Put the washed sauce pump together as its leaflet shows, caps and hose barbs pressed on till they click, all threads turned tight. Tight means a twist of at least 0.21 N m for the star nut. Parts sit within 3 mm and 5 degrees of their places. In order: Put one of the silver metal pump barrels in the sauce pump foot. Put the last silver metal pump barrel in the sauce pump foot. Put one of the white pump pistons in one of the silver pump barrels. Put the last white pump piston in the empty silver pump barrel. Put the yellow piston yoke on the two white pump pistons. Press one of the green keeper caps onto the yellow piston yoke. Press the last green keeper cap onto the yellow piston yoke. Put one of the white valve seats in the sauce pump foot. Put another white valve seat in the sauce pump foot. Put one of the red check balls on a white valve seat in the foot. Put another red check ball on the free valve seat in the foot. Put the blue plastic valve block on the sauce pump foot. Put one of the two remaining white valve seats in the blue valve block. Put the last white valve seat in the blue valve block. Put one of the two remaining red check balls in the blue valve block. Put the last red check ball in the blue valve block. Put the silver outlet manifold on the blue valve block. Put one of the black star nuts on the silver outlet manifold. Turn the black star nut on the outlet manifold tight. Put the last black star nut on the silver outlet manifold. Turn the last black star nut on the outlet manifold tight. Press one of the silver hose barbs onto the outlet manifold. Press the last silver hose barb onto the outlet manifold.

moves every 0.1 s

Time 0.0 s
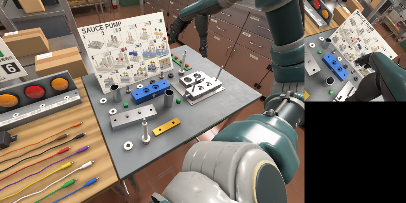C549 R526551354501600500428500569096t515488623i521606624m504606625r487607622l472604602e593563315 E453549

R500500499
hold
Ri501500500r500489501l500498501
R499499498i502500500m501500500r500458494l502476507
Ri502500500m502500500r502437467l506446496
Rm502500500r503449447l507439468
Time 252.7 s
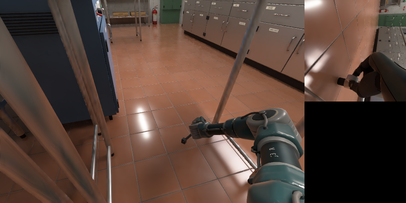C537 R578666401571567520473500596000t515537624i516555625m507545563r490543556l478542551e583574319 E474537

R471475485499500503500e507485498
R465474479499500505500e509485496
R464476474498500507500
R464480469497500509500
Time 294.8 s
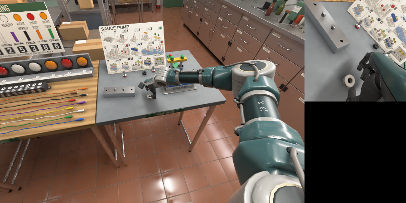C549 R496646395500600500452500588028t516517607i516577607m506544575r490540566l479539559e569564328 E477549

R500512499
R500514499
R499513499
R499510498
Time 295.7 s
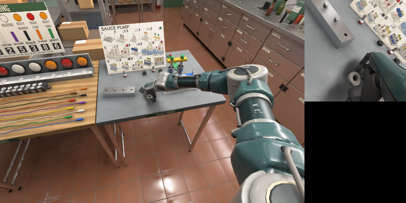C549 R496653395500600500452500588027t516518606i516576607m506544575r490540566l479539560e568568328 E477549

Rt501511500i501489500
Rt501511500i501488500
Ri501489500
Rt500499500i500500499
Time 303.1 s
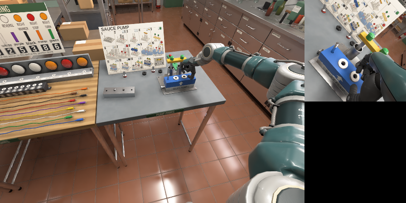C549 R548626412500600499449500586016t516524606i517568606m506544572r490540564l479539557e589559316 E477549

R528485489t500497501
R537481485502498498500
R538481484502498498500
R533483486502498498500
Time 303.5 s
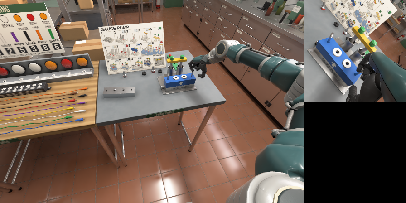C549 R561620408502600502447500585021t516522607i517572608m506544574r490540566l479539559e597557309 E477549

R525487490501498498500
R517490493
R511493495500499499500
R506496496
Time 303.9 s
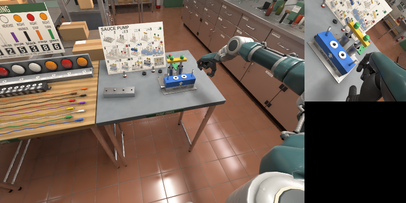C549 R569616405503600503446500584021t516522607i517572608m506544574r490540566l479539559e601556305 E477549

hold
R499499498
hold
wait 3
B501497502
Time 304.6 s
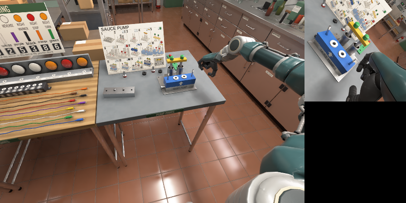C549 R570616405504600502445500584021t516522607i517572608m506544574r490540566l479539559e601556304 E477549

B503492504
B505486508
B507481510
B509476513
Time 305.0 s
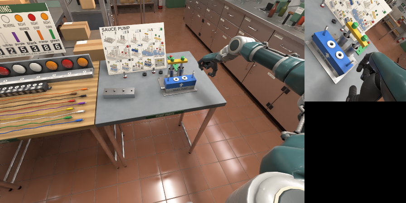C549 R570616405504600502445500584021t516522607i517572608m506544574r490540566l479539559e601556305 E477549

B511471515
B512467518
B514463520
B515460522
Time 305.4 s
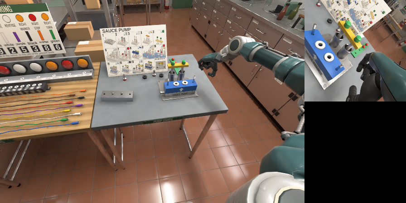C549 R570616405504600502445500584021t516522607i517572608m506544574r490540566l479539559e601556305 E477549

B516457523
B517454525
B518452526
B519451526
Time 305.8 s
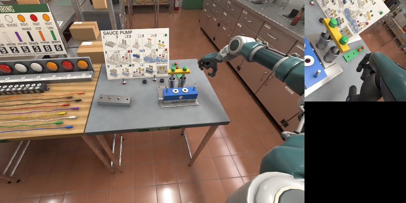C549 R570616405504600502445500584021t516522607i517572608m506544574r490540566l479539559e601556305 E477549

B519450526
B520450527
B519450528
B519451527
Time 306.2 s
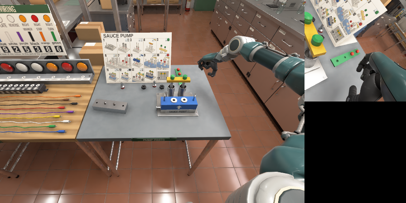C549 R570616405504600502445500584021t516522607i517572608m506544574r490540566l479539559e602556307 E477549

B518452526
B518455524
B516457523
B515460521
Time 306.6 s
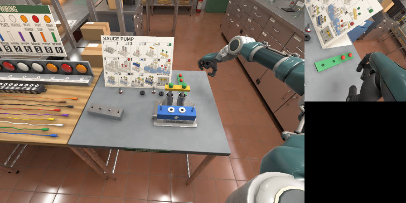C549 R570616405504600502445500584021t516522607i517572608m506544574r490540566l479539559e601556304 E477549

B514464520
B512468518
B510472516
B508476513
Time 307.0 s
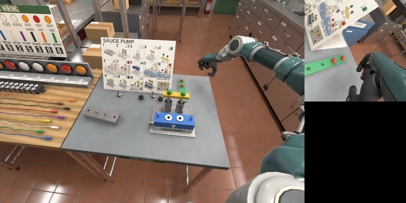C549 R570616404504600502445500584021t516522607i517572608m506544574r490540566l479539559e601556305 E477549

B507481510
B505487507
B503492504
hold
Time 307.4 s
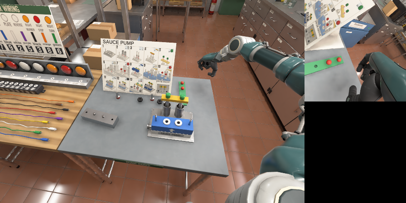C549 R570616404504600502445500584021t516522607i517572608m506544574r490540566l479539559e601556304 E477549

hold
hold
hold
hold
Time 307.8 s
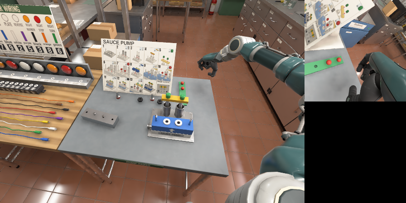C549 R570616405504600503445500584021t516522607i517572608m506544574r490540566l479539559e601556305 E477549

R493506501
R484513503501499499500
R473522506502498497500
R466529508502497496500
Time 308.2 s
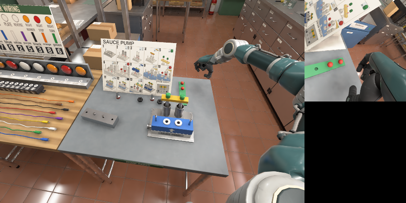C549 R565621407505600504444500583021t516522607i517572608m506544574r490540566l479539559e598557307 E477549

R462534509502496496500
R463536509503497497500
R468532508503498497500
R474527505502498498500
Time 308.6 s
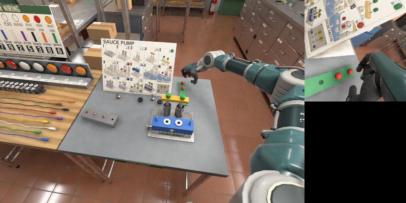C549 R551635411510599507440500580021t516522607i517572608m506544574r490540566l479539559e590562315 E477549

R483520503502498498500
R490514501
R496507499
hold
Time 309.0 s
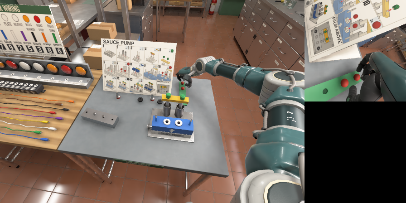C549 R546641412511599509439500579021t516522607i517572608m506544574r490540566l479539559e586565318 E477549

R499499498
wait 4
R499498498
hold
hold
hold
R502505497t500502500i500499500e498500501
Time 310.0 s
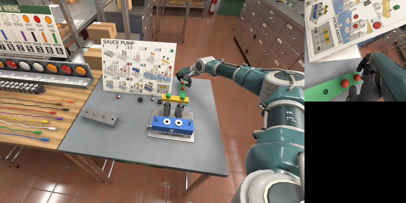C549 R546641412511599509439500579021t516522607i517572608m506544574r490540566l479539559e586565318 E477549

R504511495t500504499i500496499m500500498r500500498l500500498
R503516495t500501500i500499500m499500500r500499500l500500501
R501518496m500500501r500500501l500500501
R500516497r500500501
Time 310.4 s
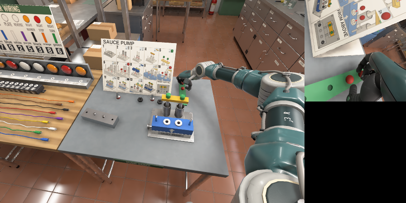C549 R547648411511599509439500579019t516523606i517571607m506544574r490540566l479539560e585567318 E477549

R499512498
R499506498
hold
hold
